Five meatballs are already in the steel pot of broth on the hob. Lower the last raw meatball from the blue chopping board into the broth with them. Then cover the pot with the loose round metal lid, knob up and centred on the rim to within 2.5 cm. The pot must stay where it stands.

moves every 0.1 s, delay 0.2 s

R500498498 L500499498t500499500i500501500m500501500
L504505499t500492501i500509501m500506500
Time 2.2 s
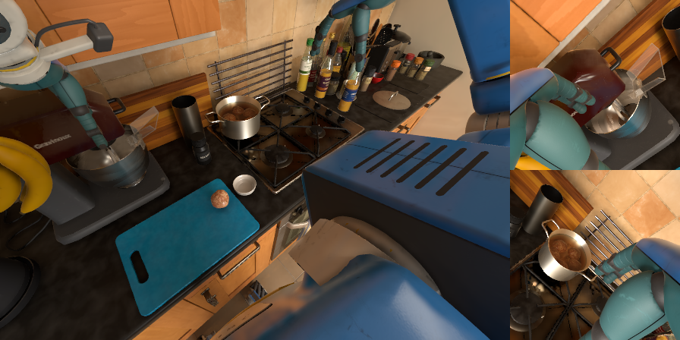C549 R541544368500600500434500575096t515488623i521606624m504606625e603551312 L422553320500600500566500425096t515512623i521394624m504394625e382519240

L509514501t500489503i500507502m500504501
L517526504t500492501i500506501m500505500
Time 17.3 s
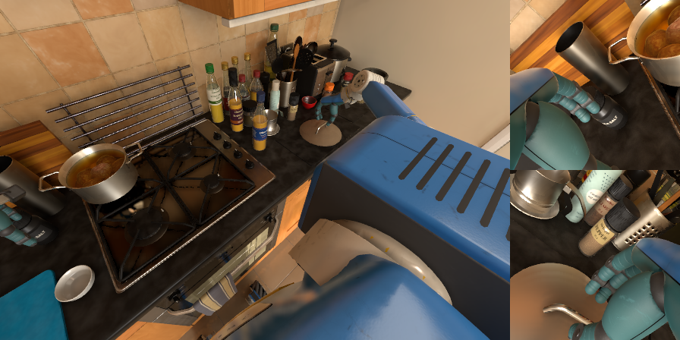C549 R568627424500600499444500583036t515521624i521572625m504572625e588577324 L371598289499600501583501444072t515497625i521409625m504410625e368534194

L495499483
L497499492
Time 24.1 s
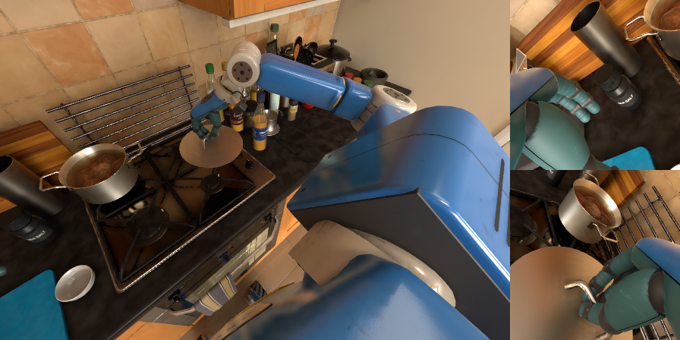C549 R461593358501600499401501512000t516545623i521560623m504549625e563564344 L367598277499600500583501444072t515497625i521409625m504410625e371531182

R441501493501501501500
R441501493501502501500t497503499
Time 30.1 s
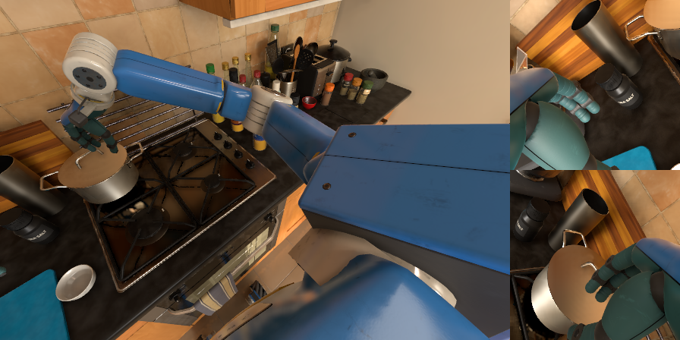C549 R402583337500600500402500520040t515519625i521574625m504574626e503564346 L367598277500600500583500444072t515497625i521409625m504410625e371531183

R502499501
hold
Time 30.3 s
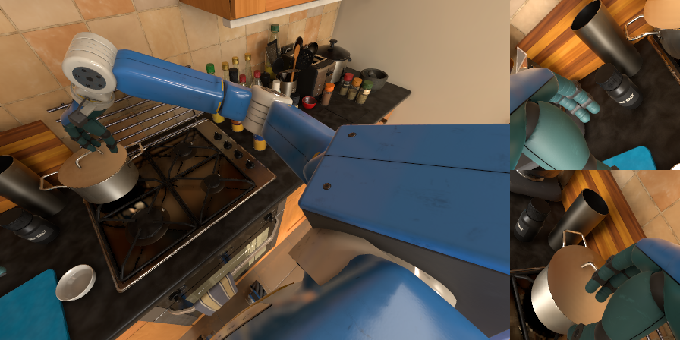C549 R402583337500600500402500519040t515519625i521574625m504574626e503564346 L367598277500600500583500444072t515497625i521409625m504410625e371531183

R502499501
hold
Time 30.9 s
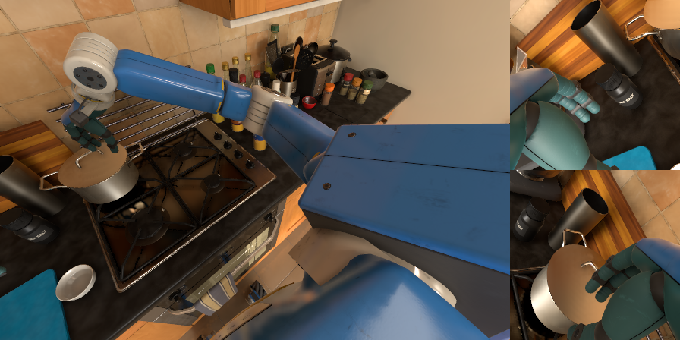C549 R402583338500600500402500519040t515519625i521574625m504574626e503564346 L367598277500600500583500444072t515497625i521409625m504410625e371531183

hold
hold
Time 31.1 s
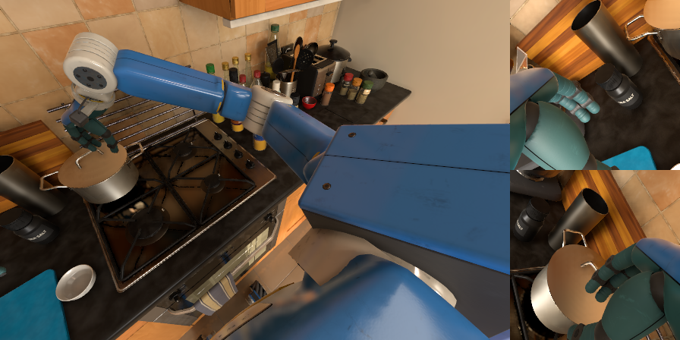C549 R402583338500600500402500519040t515519625i521574625m504574626e503564346 L367598277500600500583500444072t515497625i521409625m504410625e371531183

hold
hold
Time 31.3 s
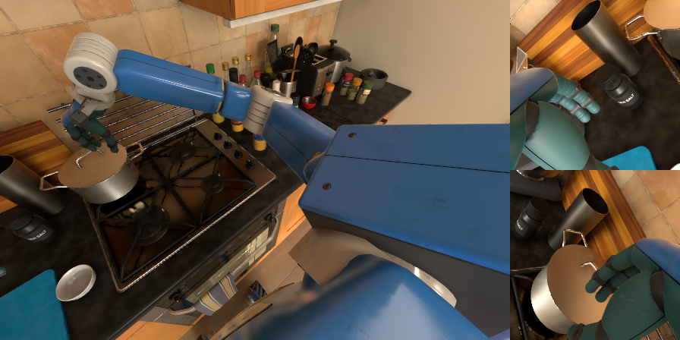C549 R402583338500600500402500519040t515519625i521574625m504574626e503564346 L367598277500600500583500444072t515497625i521409625m504410625e371531183

hold
hold
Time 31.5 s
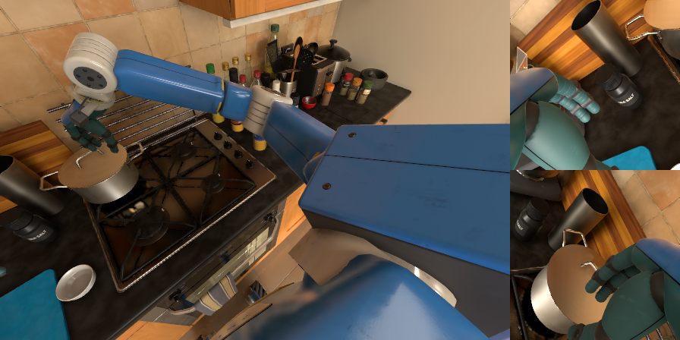C549 R402583338500600500402500519040t515519625i521574625m504574626e503564346 L367598277500600500583500444072t515497625i521409625m504410625e371531183

hold
hold
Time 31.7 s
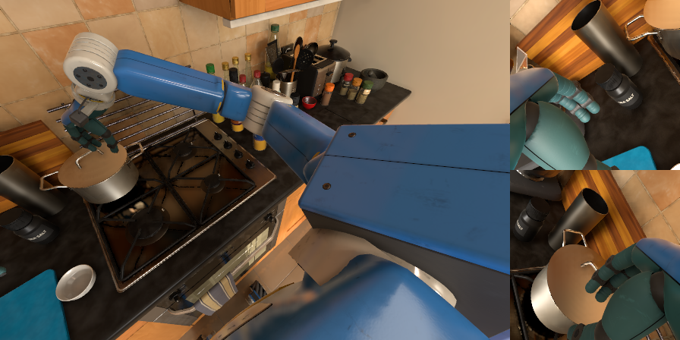C549 R402583338500600500402500519040t515519625i521574625m504574626e503564346 L367598277500600500583500444072t515497625i521409625m504410625e371531183

hold
hold
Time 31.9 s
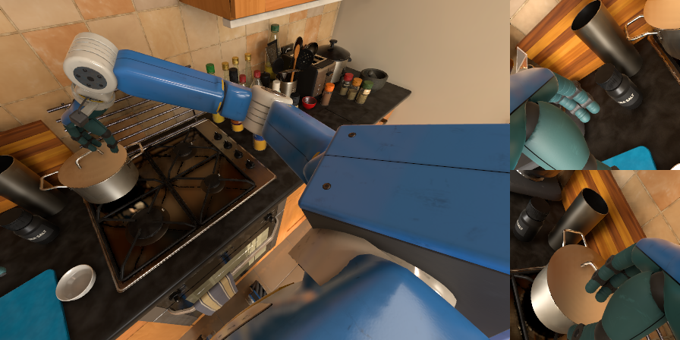C549 R402583338500600500402500519040t515519625i521574625m504574626e503564346 L367598277500600500583500444072t515497625i521409625m504410625e371531183

hold
hold
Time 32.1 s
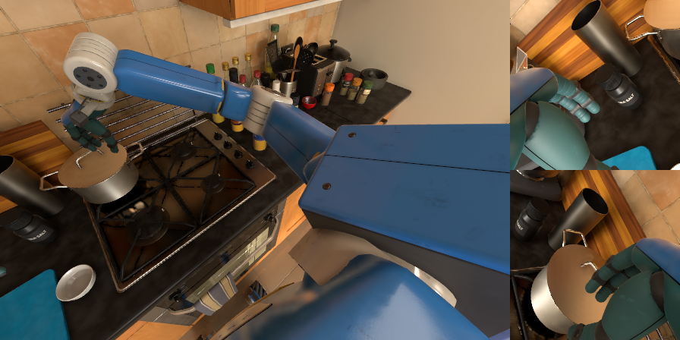C549 R402583338500600500402500519040t515519625i521574625m504574626e503564346 L367598277500600500583500444072t515497625i521409625m504410625e371531183

done
